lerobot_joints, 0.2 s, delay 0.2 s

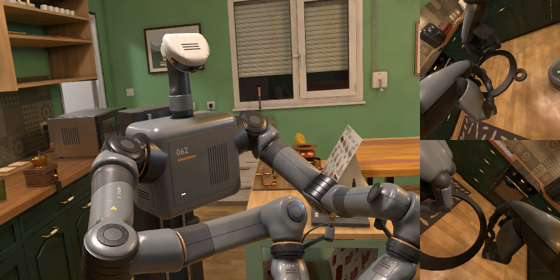R joints 57 45 -74 120 38 -110 128, 511 -99 949, -1 0 -100, 69 -73 -1, 10, tips 17 27 108, 25 62 109, 6 45 64, -14 43 56. L joints 47 19 -27 79 73 -93 -59, 589 19 950, 0 0 -100, 23 97 0, 1, tips 17 -33 108, 25 -56 110, 6 -45 64, -14 -43 56. Torso joints 699. Base. Camera 928 -617 1464, -76 61 -20, 64 77 -8
{"right_j1.pos": 57.3, "right_j2.pos": 45.4, "right_j3.pos": -74.1, "right_j4.pos": 120.1, "right_j5.pos": 37.9, "right_j6.pos": -109.9, "right_j7.pos": 127.6, "right_grip.pos": 10, "right_thumb_x.pos": 17.2, "right_thumb_y.pos": 27.2, "right_thumb_z.pos": 108.2, "right_index_x.pos": 25.3, "right_index_y.pos": 62.4, "right_index_z.pos": 109.3, "right_middle_x.pos": 5.6, "right_middle_y.pos": 44.9, "right_middle_z.pos": 63.7, "right_ring_x.pos": -13.6, "right_ring_y.pos": 42.9, "right_ring_z.pos": 56.0, "left_j1.pos": 47.4, "left_j2.pos": 18.7, "left_j3.pos": -26.9, "left_j4.pos": 78.8, "left_j5.pos": 72.9, "left_j6.pos": -92.9, "left_j7.pos": -59.2, "left_grip.pos": 1, "left_thumb_x.pos": 17.2, "left_thumb_y.pos": -33.0, "left_thumb_z.pos": 108.0, "left_index_x.pos": 24.8, "left_index_y.pos": -56.3, "left_index_z.pos": 109.6, "left_middle_x.pos": 5.6, "left_middle_y.pos": -45.0, "left_middle_z.pos": 63.8, "left_ring_x.pos": -13.6, "left_ring_y.pos": -43.1, "left_ring_z.pos": 56.1, "t1.pos": 698.5, "forward.pos": 0.0, "left.pos": 0.0, "turn_left.pos": 0.0}

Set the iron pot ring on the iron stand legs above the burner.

{"right_j1.pos": 57.4, "right_j2.pos": 45.3, "right_j3.pos": -74.0, "right_j4.pos": 120.3, "right_j5.pos": 38.0, "right_j6.pos": -110.2, "right_j7.pos": 127.7, "right_grip.pos": 0, "right_thumb_x.pos": 21.7, "right_thumb_y.pos": 42.6, "right_thumb_z.pos": 102.8, "right_index_x.pos": 24.4, "right_index_y.pos": 45.6, "right_index_z.pos": 97.7, "right_middle_x.pos": 5.6, "right_middle_y.pos": 45.0, "right_middle_z.pos": 63.6, "right_ring_x.pos": -13.4, "right_ring_y.pos": 42.5, "right_ring_z.pos": 56.4, "left_j1.pos": 47.2, "left_j2.pos": 18.8, "left_j3.pos": -26.7, "left_j4.pos": 79.3, "left_j5.pos": 72.9, "left_j6.pos": -92.9, "left_j7.pos": -58.8, "left_grip.pos": 0, "left_thumb_x.pos": 23.6, "left_thumb_y.pos": -48.2, "left_thumb_z.pos": 100.8, "left_index_x.pos": 23.8, "left_index_y.pos": -39.3, "left_index_z.pos": 95.7, "left_middle_x.pos": 5.6, "left_middle_y.pos": -45.1, "left_middle_z.pos": 63.8, "left_ring_x.pos": -13.5, "left_ring_y.pos": -43.1, "left_ring_z.pos": 56.1, "t1.pos": 698.6, "forward.pos": 30.4, "left.pos": 3.1, "turn_left.pos": 12.4}
